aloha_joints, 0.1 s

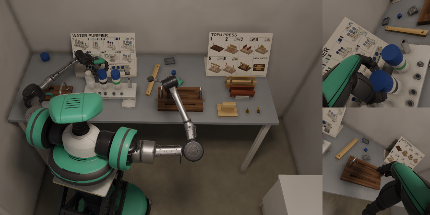R joints 96 81 -56 120 -98 88 -144, 462 -317 306, 0 0 -100, 100 1 0, 96, tips 15 -12 123, 21 106 124, 4 106 125, -13 107 122, -28 104 102. L joints 77 45 -54 95 63 -76 19, 606 164 172, -1 0 -100, -92 39 1, 58, tips 16 -9 125, 24 -81 125, 7 -84 125, -10 -41 56, -22 -41 51. Torso joints 216. Base. Camera -528 -527 1533, 57 15 -80, 27 -96 1
[1.339, 0.777, -0.947, 1.658, 1.107, -1.320, 0.332, 0.61, 0.016, -0.009, 0.125, 0.024, -0.081, 0.125, 0.007, -0.084, 0.125, -0.010, -0.041, 0.056, -0.022, -0.041, 0.051, 1.674, 1.415, -0.970, 2.089, -1.702, 1.537, -2.505, 1.00, 0.015, -0.012, 0.123, 0.021, 0.106, 0.124, 0.004, 0.106, 0.125, -0.013, 0.107, 0.122, -0.028, 0.104, 0.102, 0.216, 0.000, 0.000, 0.000]

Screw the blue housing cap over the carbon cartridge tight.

[1.396, 0.758, -0.926, 1.640, 1.133, -1.383, 0.328, 0.74, 0.015, -0.004, 0.125, 0.023, -0.090, 0.125, 0.006, -0.088, 0.125, -0.010, -0.041, 0.060, -0.021, -0.038, 0.055, 1.674, 1.416, -0.970, 2.089, -1.701, 1.536, -2.505, 1.00, 0.015, -0.012, 0.123, 0.021, 0.106, 0.124, 0.004, 0.106, 0.125, -0.013, 0.107, 0.122, -0.028, 0.104, 0.102, 0.216, 0.000, 0.000, 0.000]
